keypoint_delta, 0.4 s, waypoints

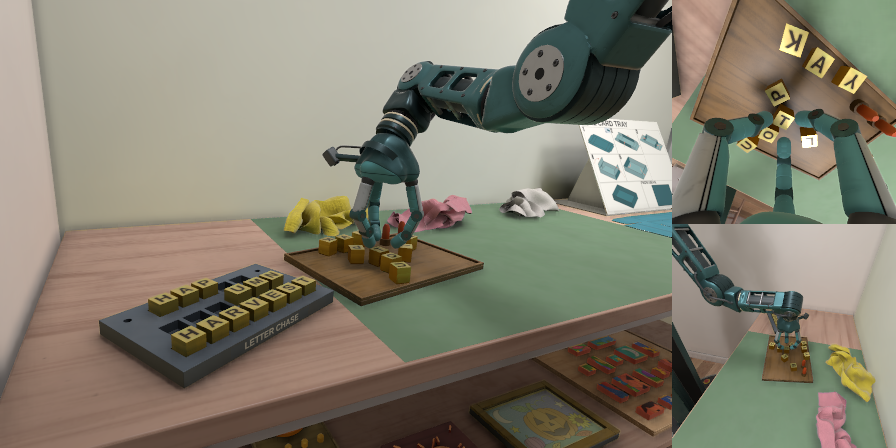R 83 193 648, 0 100 0, 74 0 67, 32, tips 0 -24 152, 21 12 153, -21 12 153. Camera 248, 1 26 96, 100 -6 0

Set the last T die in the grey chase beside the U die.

R499513499497499497504499503t500500500i500500500m500501500
